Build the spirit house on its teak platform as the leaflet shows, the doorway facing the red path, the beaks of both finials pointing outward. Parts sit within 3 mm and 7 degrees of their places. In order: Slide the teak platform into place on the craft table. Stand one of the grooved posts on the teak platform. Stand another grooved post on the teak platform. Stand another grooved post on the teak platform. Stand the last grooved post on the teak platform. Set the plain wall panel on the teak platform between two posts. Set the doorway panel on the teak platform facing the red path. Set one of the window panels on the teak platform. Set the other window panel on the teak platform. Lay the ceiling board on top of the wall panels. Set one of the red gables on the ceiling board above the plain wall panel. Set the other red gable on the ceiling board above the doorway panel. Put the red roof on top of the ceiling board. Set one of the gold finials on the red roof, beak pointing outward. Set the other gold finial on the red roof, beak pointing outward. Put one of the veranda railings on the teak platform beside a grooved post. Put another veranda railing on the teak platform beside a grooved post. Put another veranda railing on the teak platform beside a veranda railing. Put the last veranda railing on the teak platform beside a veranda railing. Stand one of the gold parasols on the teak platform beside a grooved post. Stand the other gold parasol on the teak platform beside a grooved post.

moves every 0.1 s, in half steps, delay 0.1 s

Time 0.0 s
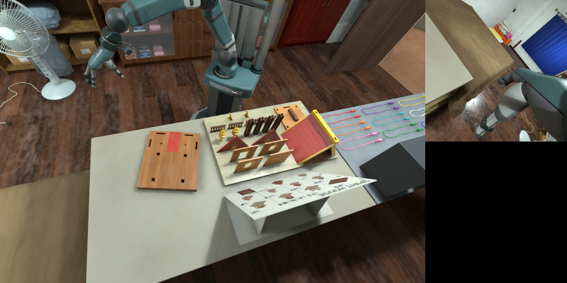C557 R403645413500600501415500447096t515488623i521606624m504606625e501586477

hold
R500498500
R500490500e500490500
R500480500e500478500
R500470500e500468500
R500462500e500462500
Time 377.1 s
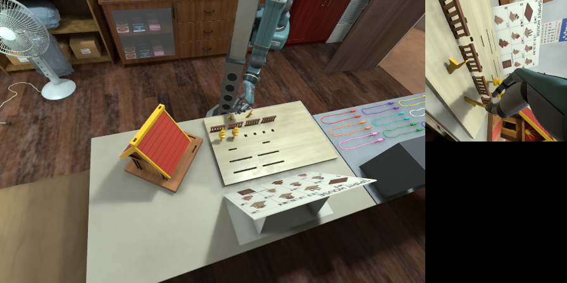C557 R540674409442580484527500404009t515530624i516563625m506544574e570546469

R487500501
hold
hold
hold
R499516502
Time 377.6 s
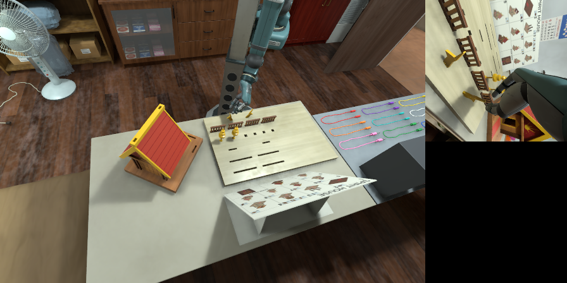C557 R539674409442580484527500404009t515530624i516563625m506544574e569546469

R497530501
R498538499
R500538500
R502534501
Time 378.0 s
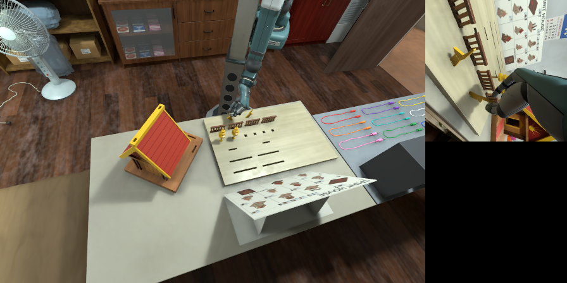C557 R539682409442580484527500404009t515530624i516563625m506544574e567552464

R502528501
R500516500
R500506500
hold
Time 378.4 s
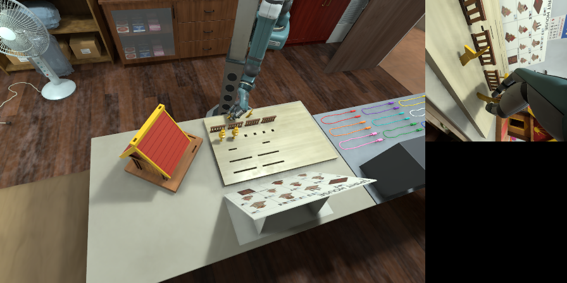C557 R539686409442580484527500404009t515530624i516563625m506544574e566555462

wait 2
R502502501t500505500i500496500
hold
Ri500495500
Rt500504500i501495500
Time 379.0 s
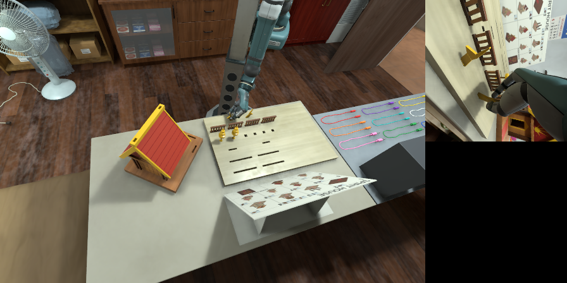C557 R539686409442580484527500404003t515534624i516559625m506544574e566556462

Rt500504500i501495500
Rt500504500i501495500
Rt500504500i501495500
Rt500502499i500497499
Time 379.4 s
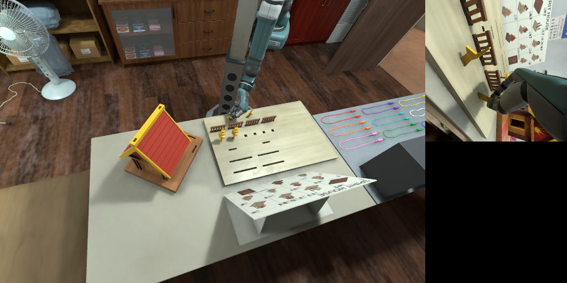C557 R539686409442580484527500404000t515537625i517555626m506544574e566556462

Rt501506498i501494497m500500498
R500498500t501507497i501493497m500500497
R500490500t501508498i501493498m500500497
R500480500t500507498m500500497
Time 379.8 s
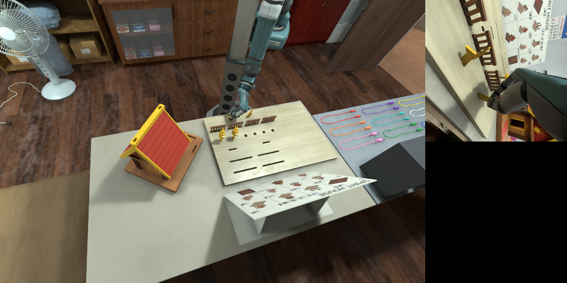C557 R539685409442580484527500404000t516538624i517555626m506544572e567555463

R502476501i501492497m500500497
R500478500m500500497
R500486500
R500494500t501507498m500500497
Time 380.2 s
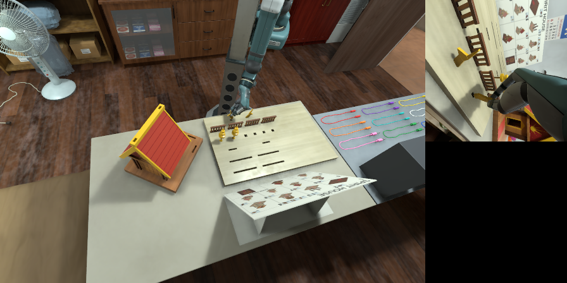C557 R539681410442580484527500404000t515538624i516554625m507544568e568551465

R500498500
hold
Ri501493498m500500497
hold
hold
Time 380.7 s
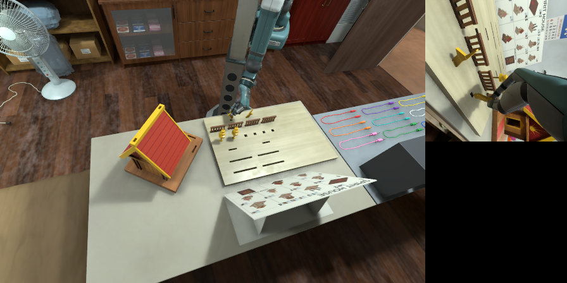C557 R539681409442580484527500404000t515538624i516554626m507544565e568551465

R503480488500498500500
R508458477499496502500
R512440464499494502500
R515428455500494500500
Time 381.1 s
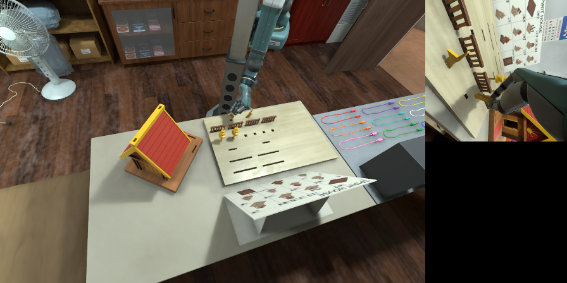C557 R541673405442579482530500405000t515538624i516554626m507544564e571546469

R516418451498494499500
R519416450497494501500
R519416450497494501500
R520416448497494501500
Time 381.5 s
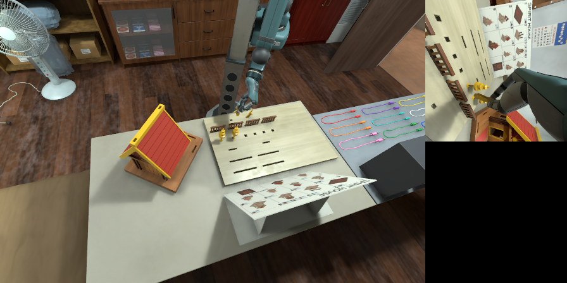C557 R544657395443579478534499406000t515538624i516554626m507544564e577537477

R518416447497494501500
R518414447498494499500
R520416448498494499500
R519416450496494499500
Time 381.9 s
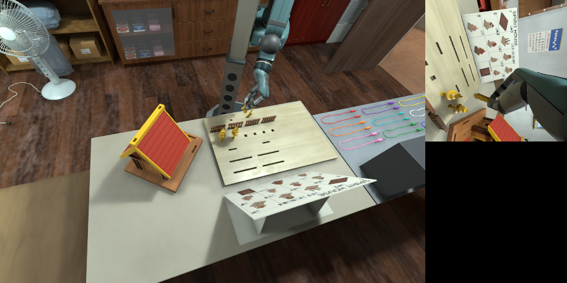C557 R548638383444579475538497407000t515538624i516554626m507544564e581532482

R517422453
R516432458498496499500
R512446467
R508462477497498501500
